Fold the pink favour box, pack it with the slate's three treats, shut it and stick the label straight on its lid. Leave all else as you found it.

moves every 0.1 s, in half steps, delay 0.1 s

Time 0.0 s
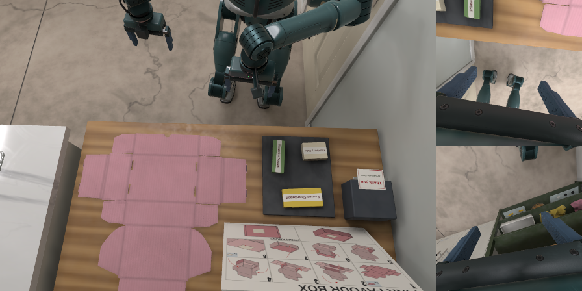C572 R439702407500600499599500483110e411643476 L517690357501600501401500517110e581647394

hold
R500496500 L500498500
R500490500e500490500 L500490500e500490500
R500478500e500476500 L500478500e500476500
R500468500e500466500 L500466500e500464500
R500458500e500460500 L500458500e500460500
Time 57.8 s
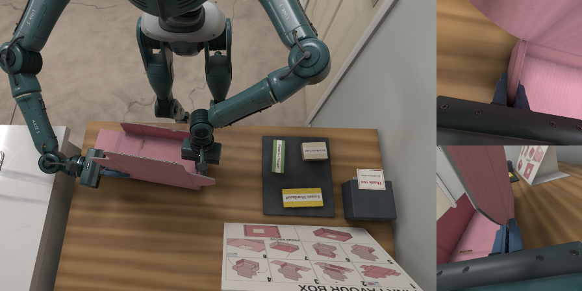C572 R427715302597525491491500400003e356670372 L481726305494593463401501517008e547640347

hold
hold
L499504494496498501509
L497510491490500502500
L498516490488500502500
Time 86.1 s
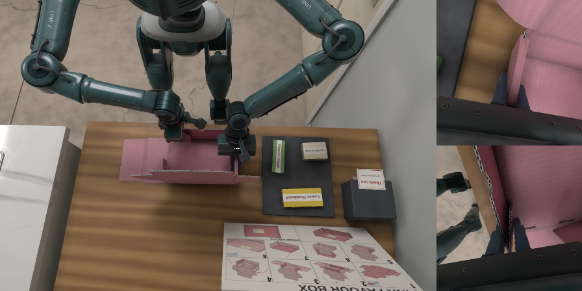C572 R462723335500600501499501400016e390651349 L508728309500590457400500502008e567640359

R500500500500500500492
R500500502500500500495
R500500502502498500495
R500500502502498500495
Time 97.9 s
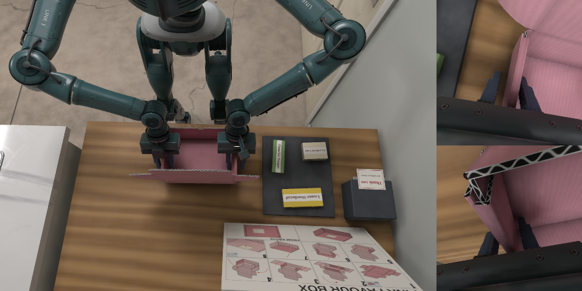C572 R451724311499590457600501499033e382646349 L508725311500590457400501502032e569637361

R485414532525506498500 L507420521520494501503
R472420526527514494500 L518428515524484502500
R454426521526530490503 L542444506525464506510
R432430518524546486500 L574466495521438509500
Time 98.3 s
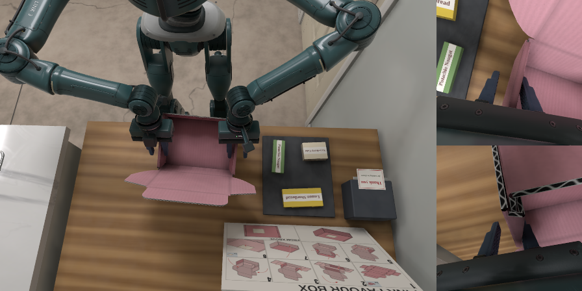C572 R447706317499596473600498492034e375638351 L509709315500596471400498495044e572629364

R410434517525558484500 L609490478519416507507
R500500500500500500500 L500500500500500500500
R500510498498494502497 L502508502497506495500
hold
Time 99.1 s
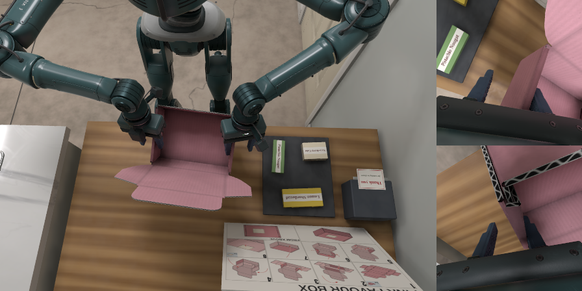C572 R445700319502598480597493477045e373636352 L509703316493597476403488479056e574629366

R496504497494500499500 L509506497496496497500
R497512493488498500500 L511512496490496497500
R500518490484496500500 L513520494484494498500
R500522486482496499500 L515522494482492497500
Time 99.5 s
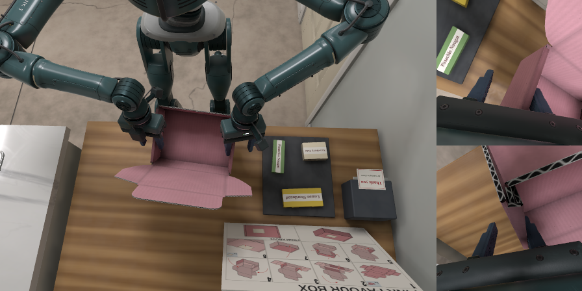C572 R446701318503597475597492479045e373637352 L509704315494596471403488478056e575630367

R500526486478496501500 L515526494480492499500
R500530484476496500500 L515530494476492498500
R500532484476496500500 L517532495474490498500
R500532484476496498500 L515532492476490498500
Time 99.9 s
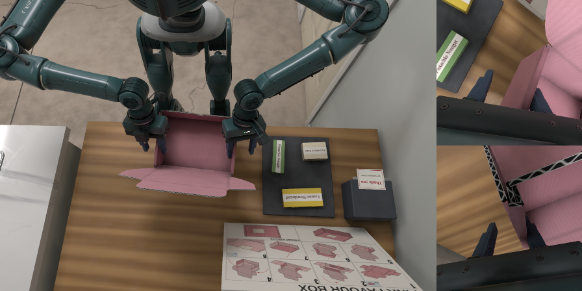C572 R447707315504592461598489484045e373640352 L511709314495590456404484477056e577634369

R500534484474496498500 L515534492476492498500
R500536486476496500500 L515538494476492498500
R500538488478496501500 L515540496480492497500e498530500
R500536490482496499500 L515538496482492497500e494528497
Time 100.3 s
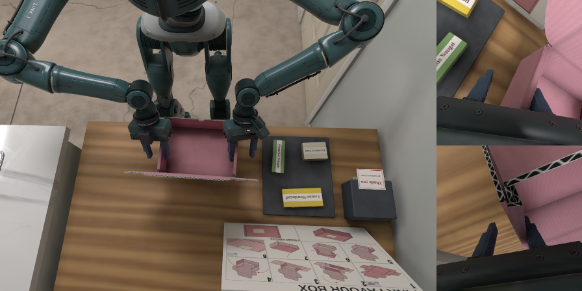C572 R449713312506584446599486490045e374646352 L512716313497581442405480477056e577640370

R497534493486498498500 L513534496486492498500e494526497
R495528495492500499500 L510528498e494520497
R494524497 L510524498e496512497
R494522497 L510524498e496510497
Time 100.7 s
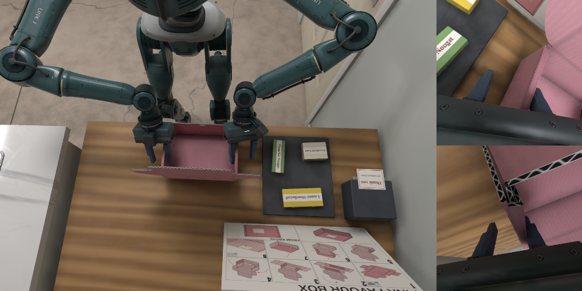C572 R449720311508579439599485493045e375650352 L513722313499576436405478476056e576644369

R498516500 L506520499e495508495
R504508499 L500510500
R510506500 L494508501
R514504498 L488508500
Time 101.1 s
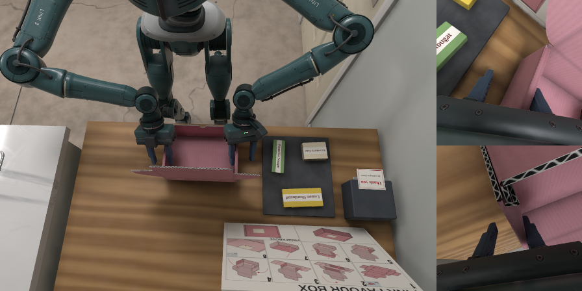C572 R450722311507579439599485492044e376652352 L512724313499576435405478475055e575645368

R512500498 L488506500
R506500499
hold
hold
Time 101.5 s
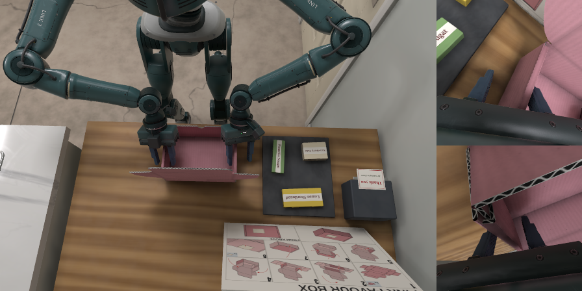C572 R452722311507579439599485492044e377652352 L511724313500577436406479475055e574646367

R503480507 L495486505
R502458510 L493464509
R502436510 L495438509
R498424512502502500500 L502426510500496500504
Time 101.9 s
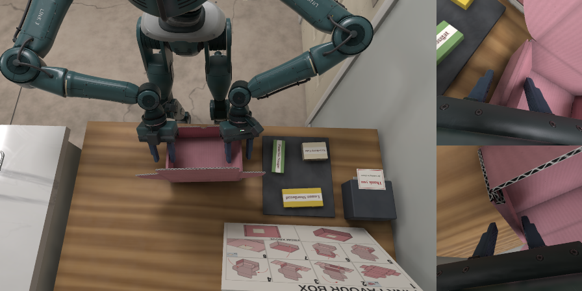C572 R452715312508579439598484492044e376648351 L510718315500577436406479475055e575643368

R480422513509510495500 L526432504507482505500
R459430516520522489500 L554446494516464513510
R436440519531536482500 L584468480527444520500e526466530
R422444520540546478500 L604488467537430526506
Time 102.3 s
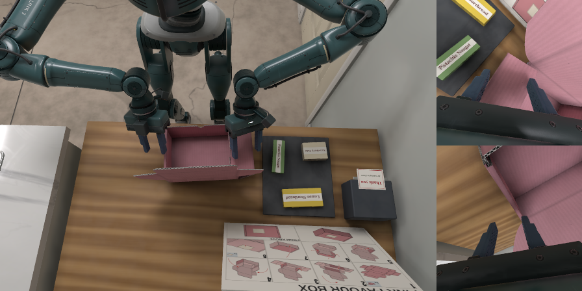C572 R442698316505587452593479471044e368640354 L523706313509586449421475444071e580636373

R414448521542550476500 L607500450538426528500
R412450523544552476497 L601504435537426526506
R414450521544550476500 L592506425535432524500
R418450520542550476500 L583508424533436523505
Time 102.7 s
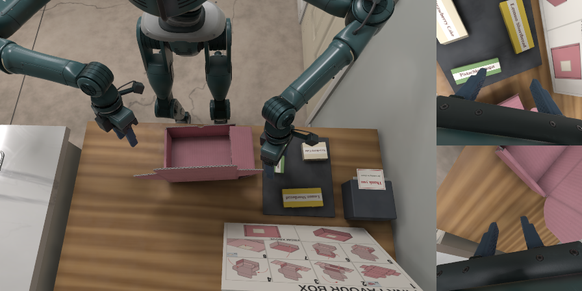C572 R426689320506597476575479437041e353635363 L542707301512596476459482411079e579634372

R426454519538546477500 L571510430527444520500
R435458516535540481500 L562510437522454515500
R445464514531532484500 L553518445520460513500
R469480507518520491500 L537540459515470510500
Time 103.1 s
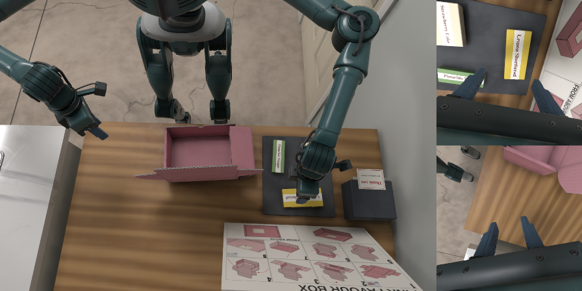C572 R412680324516599497551490414041e345633372 L555709288503600497495497400084e569637361

R490494502 L522556477507482505500
L514542490
L507516497500498500500
R500502500500500500500
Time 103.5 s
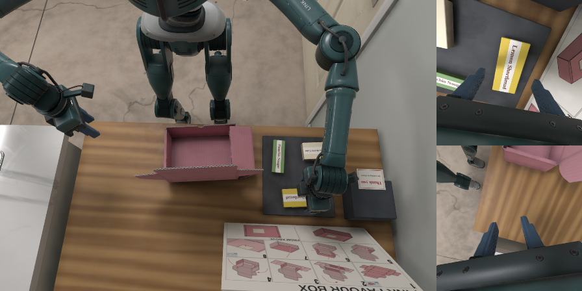C572 R411679324517598499548491413041e344633372 L558717285500600500503500400084e564642357

hold
hold
R506502501500502500497 L501494504
R535518511502510502500 L497468518498506500500
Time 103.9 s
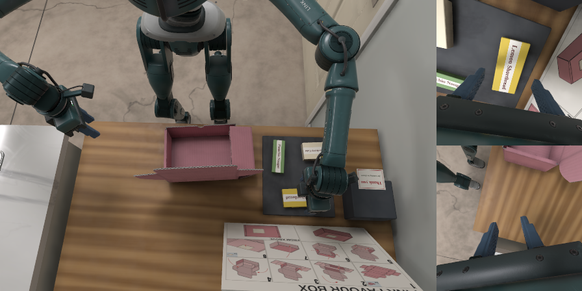C572 R411679324518598499547491412040e344634372 L558716285501600500503500400084e564642357

R569534523503520505500e530502464 L493444535495512503503
R589542528505524505500e541504454 L482448540493524507500
R591542526505526505500e550504451 L470468540488538510500
R587544525505526505500e556514452 L450480547483556516500
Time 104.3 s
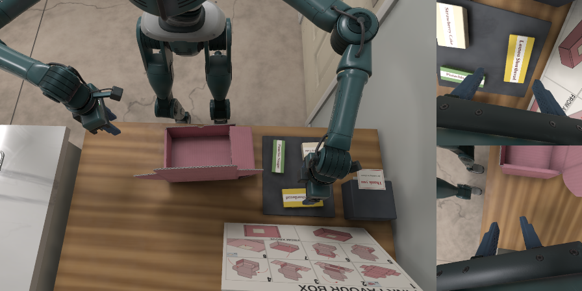C572 R427687329514599500533495406038e353635364 L554707293496600495486494401087e575637366

R587542525503526505497 L439480555479572521503e551492560
R589542528503526505500 L432482562478580523500
R587542525503526505500 L429486564476582525500
R576544522505522507500 L429488564476582525500
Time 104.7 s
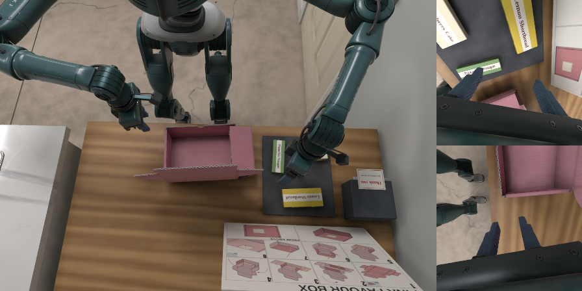C572 R445696335510600500514498401035e367638354 L540703305475596486440474425090e584637379

R564540516503518509500 L429488564476582525504
R551542510500510512500 L428490564476580523500
R538542504500504514500 L430494562478576523500
R520528501 L442498550483560518500
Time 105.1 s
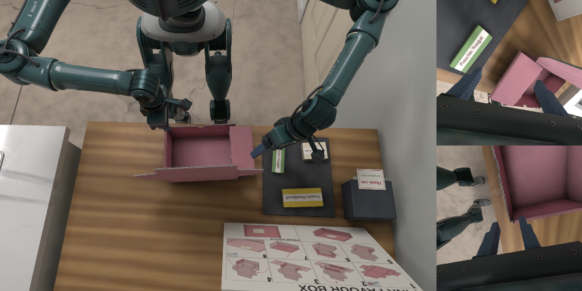C572 R457705338501600500506500400035e382642349 L525701318453588491416452475094e588639387

R508510499 L456506534488542512500
L459524518493524507500
L462538508497512504500
L477530503
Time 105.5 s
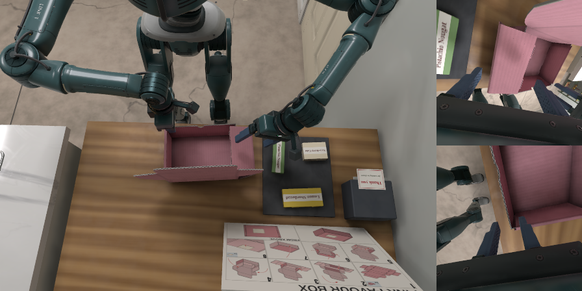C572 R458706338500600500506500400035e384642348 L516705323446584497416446496094e587641385

L494512501
hold
hold
R496522499500502502497 L496514499500500502500e499496496
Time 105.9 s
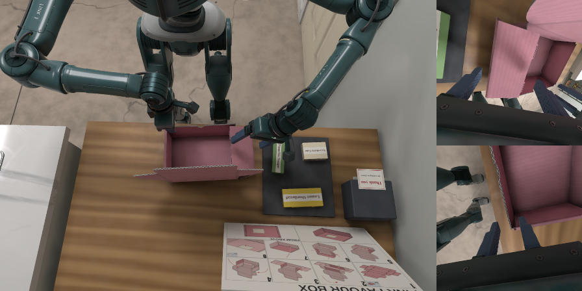C572 R458706338500600500506500400035e384642348 L515707323446584497416446496094e586642384

R496544497500502502491 L492528501499500504500
R496552497500500500500 L491536503501500504500
R498546498500500498490 L491532503501500504500
R498544498 L494520501499500504500
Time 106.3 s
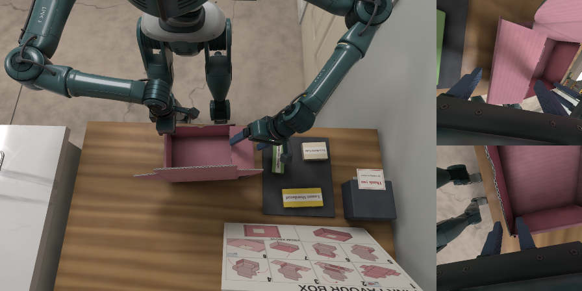C572 R457716337500600500505500400017e384647349 L513713323443582497418443496094e586643383

R499540496500500500492
R501526496 L502502500
R501510496498500500492 L502500500
hold
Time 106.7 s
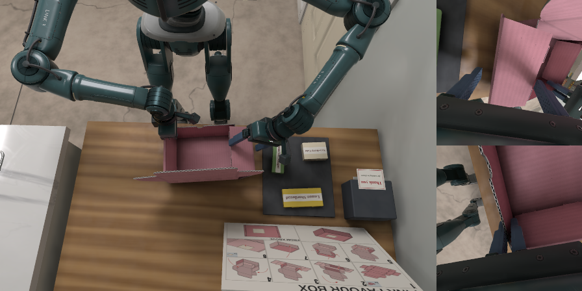C572 R457721336500600499505499400003e385650349 L513714323442582497418442496094e586644383

R498502498
R498504498502500500500
L498500500500500498493
L490500498501500492500
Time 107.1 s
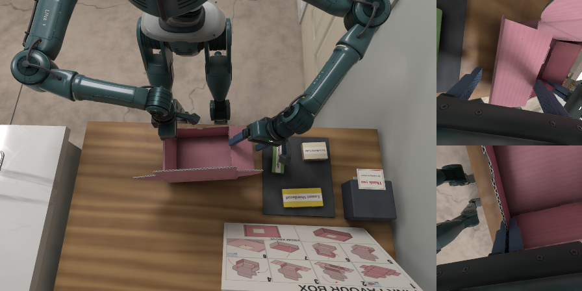C572 R457721336500600499506499400003e385650349 L513714323443582497418443496087e585644383

L480500499502500486489
L474500498501500482500
L474502498499500480491
L480504499500500476500
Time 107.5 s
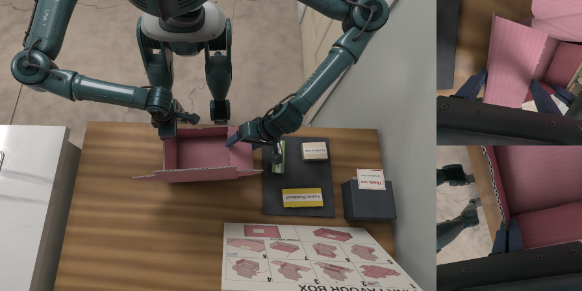C572 R457721336500600499506499400003e385650349 L509714323454588497412453496074e583643378

L482506501502500474490
L484508500502500472490
L486508500502500472490
L488508498500500472490
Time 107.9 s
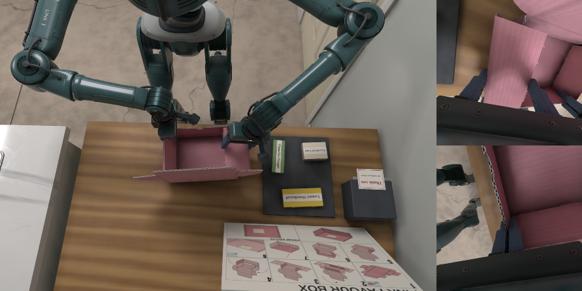C572 R457721336500600499506499400003e385650349 L506714323473596498404473495071e577641369

L492510497498500471490
L497512495496500471500
L499512492494500471500
L504518484490498474500
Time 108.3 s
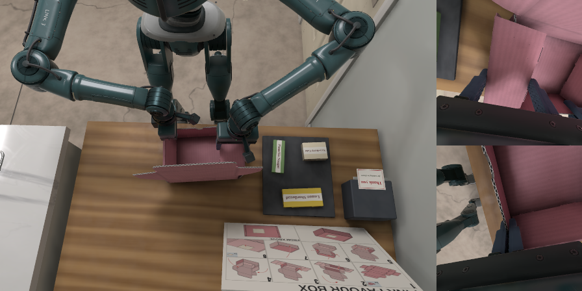C572 R457721336500600499506499400003e385650349 L503715322490599496401490496070e570639362

L509520481485498479500
L512520486488496486500
hold
hold
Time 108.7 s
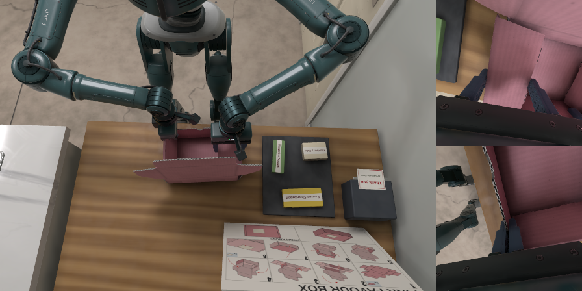C572 R458721335501600498505498400003e385650349 L503716321497599490400497496070e568639360

L513516492499498494510
L511512494499498496515
L500504498
L493492503498500500500
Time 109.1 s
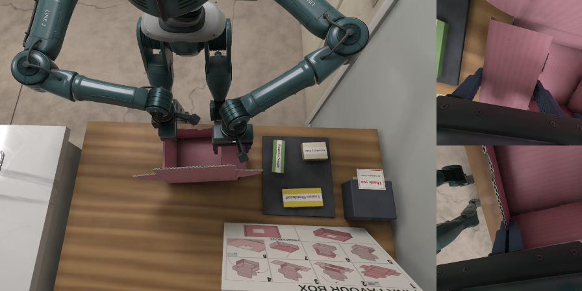C572 R457721336501600499505499400003e385650349 L504717320498599490400498496085e568640360

hold
L498498502
hold
L500500500502500502500
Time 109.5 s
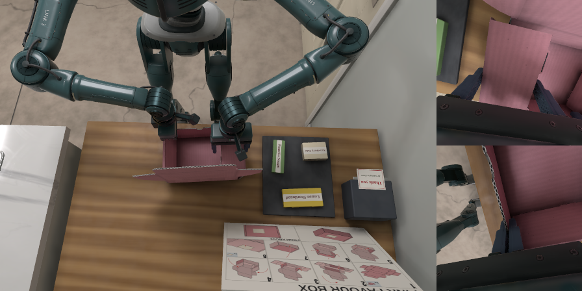C572 R457721336500600499505499400003e384650349 L503716321498599489400498496085e568639360

L500494500508502513500
L500486500512502524497
L502484500513500532500
L502486500511500534495
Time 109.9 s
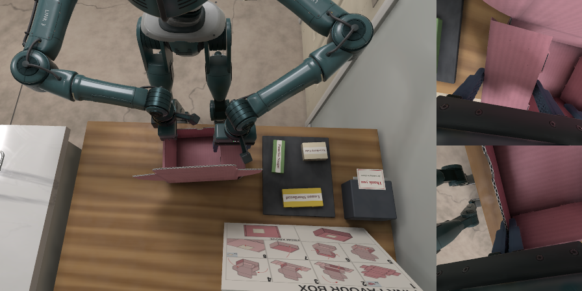C572 R457721336501600499505499400003e384650349 L503714321483599496402483496082e572640364

L506490499505502535500
L508492499501502535493e536506542
L512492500499500534500
L508492499499500534490
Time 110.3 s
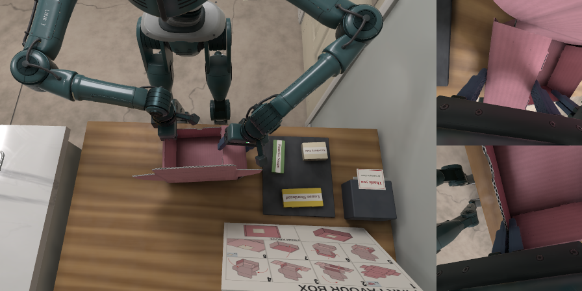C572 R457721336501600499505499400003e384650349 L505712321460591498409460496075e579642373

L508496499500498526490
L508500499499498518490
L508504499500498510490
L508506499501498506490
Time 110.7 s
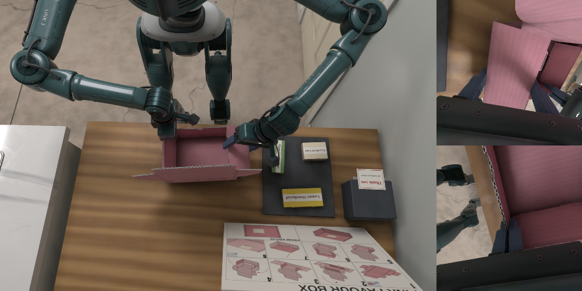C572 R457721336500600499505499400003e384650349 L508712321448585497415448497073e582643378

L504506501500498502500
hold
L498504500
L496504499
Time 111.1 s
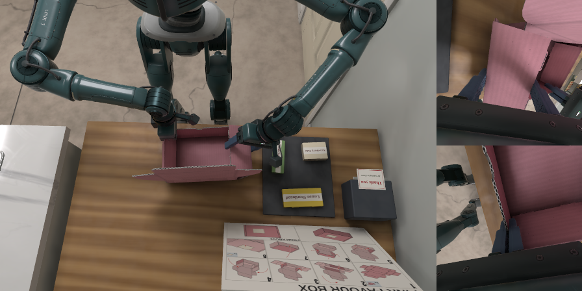C572 R457721336500600499505499400003e384650349 L509712321447585497415447497073e583644378

L490504500500498498500
L482504499
L478504499500498498500
L476506498500498498500
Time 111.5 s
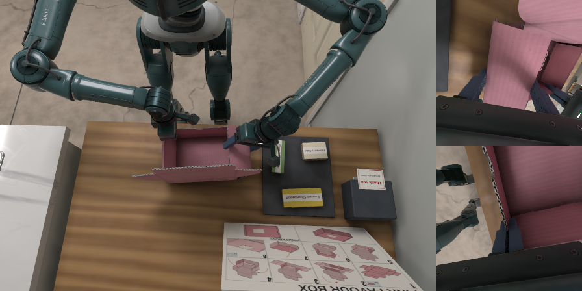C572 R457721336500600499505499400003e384650349 L507712321451587497413451497073e582643376

L480508499
L484508500
hold
hold
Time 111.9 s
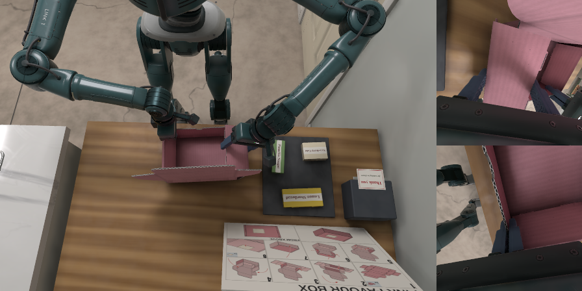C572 R457721336500600499505499400003e384650349 L506712321452588497412452497073e581643375

hold
hold
L494506499501500504515
L498502500500500502500
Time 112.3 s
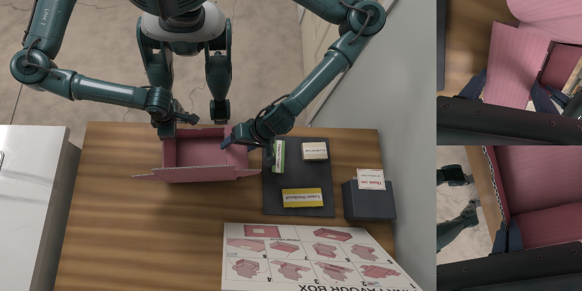C572 R457721336500600499505499400003e384650349 L506712321452588497412452497076e581643375

L500502500
hold
hold
hold
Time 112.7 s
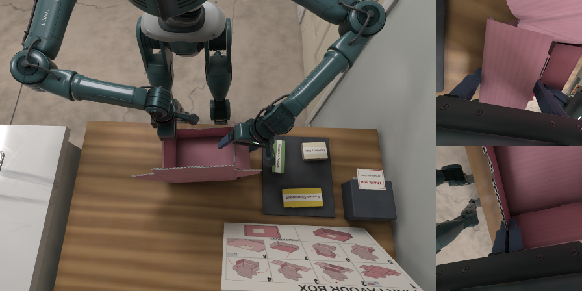C572 R457721336500600499505499400003e384650349 L506712321452588497413452497088e581643376

hold
L502500500500500502500
L504498501500500512500
L506498501501500522500
L506498501502500529500
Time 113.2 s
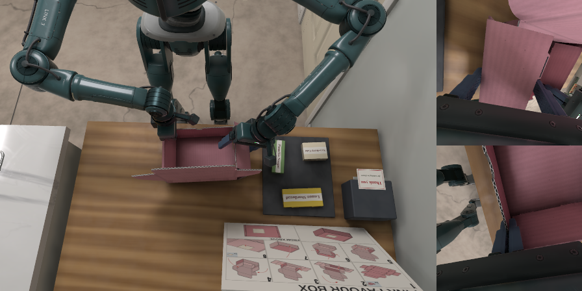C572 R457721336500600499505499400003e384650349 L506712321447585496415447497088e583644378

L500498502500500526500
L490500502
L481502503
L486502502
